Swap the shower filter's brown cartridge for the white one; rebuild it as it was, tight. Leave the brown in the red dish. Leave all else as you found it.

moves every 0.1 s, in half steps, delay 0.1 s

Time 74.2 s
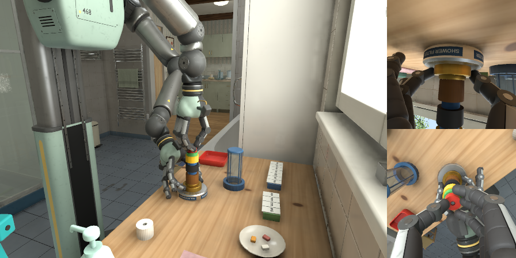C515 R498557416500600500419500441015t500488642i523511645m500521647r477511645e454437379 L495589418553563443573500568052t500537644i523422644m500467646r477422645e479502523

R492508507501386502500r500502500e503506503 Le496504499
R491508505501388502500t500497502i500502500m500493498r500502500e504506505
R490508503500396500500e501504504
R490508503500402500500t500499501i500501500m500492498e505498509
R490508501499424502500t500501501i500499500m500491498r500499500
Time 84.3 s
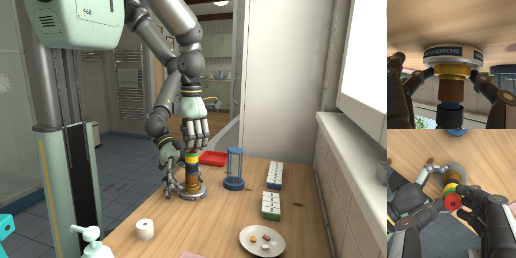C515 R497558417500600500547500412027t500479645i523516645m500524648r477515645e455434380 L494589418553563443573500568052t500537644i523422645m500467646r477422645e478503523

R499498498500564500500t500493500i500508501m500505500r500509501
R500498500500586500500t500491500i500509501m500504499r500510501
R498500501500600500500t500494500m500502499
R498500501500606500500m500500499
R498500501500610500500t500500499
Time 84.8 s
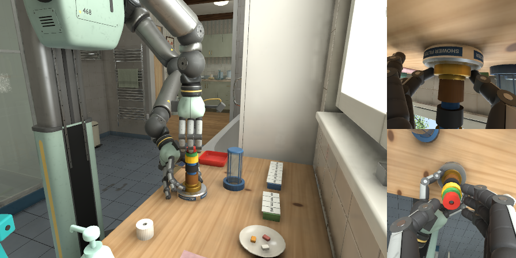C515 R497558416500600500486500401039t500471645i523525646m500528647r477524646e453440377 L494589418553563443573500568052t500537644i523422645m500467646r477422645e478503523

R499498502500610500500t500501500
R499498502500610500500i500501500r500501500
R501498502500608500500
R501500502500610500500e493524496
R498500501500610500500
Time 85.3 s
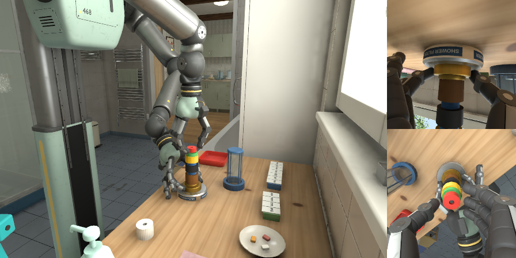C515 R497558417500600500407500462038t500471645i523526646m500527647r477526647e450449373 L494589418553563443573500568052t500537644i523422645m500467646r477422645e478503523

R498498501500610500500
R498498501500610500500
R498498501500610500500
R500500500500610500500
R500500500500608500500e501508504
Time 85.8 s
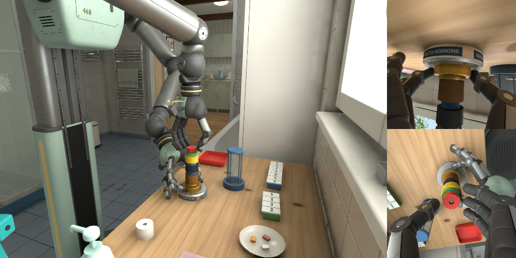C515 R497558417500600500420500560038t500472645i523527646m500527647r477527647e447456372 L494589418553563443573500568052t500537644i523422645m500467646r477422645e478503523

R498498501500610500500e503500503
R499496502500610500500e503498503
R496500501501610502500e501500502
R498498501500610500500e503500503
R498498501500610500500e501502502
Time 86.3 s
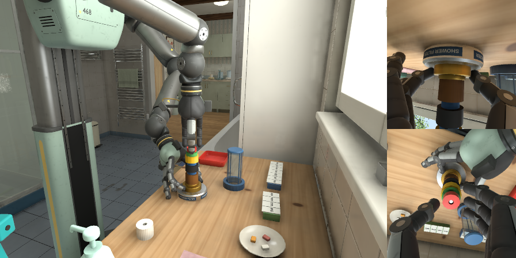C515 R497558416500600500510500599038t500472645i523527646m500527647r477527647e447458372 L495589418553563443573500568052t500537644i523422645m500467646r477422645e478503523

R498498501500610500500e501500502
R496500501500612500500e501502502
R497500503500610500500e503500503
R497498503502610499500e502498501
R499498502502606499500
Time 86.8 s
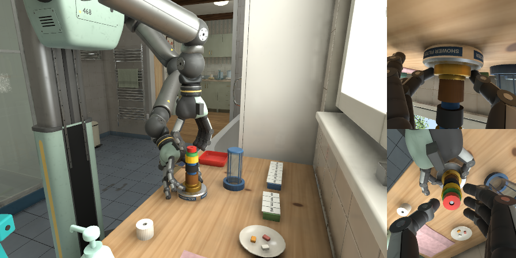C515 R496558417500600500591500542038t500472645i523527646m500527647r477527647e447458372 L494589418553563443573500568052t500537644i523422645m500467646r477422645e478503523

R498498501500596500500e501502502
R498500501500572500500
R499498502500550500500
R498500501500528500500
hold
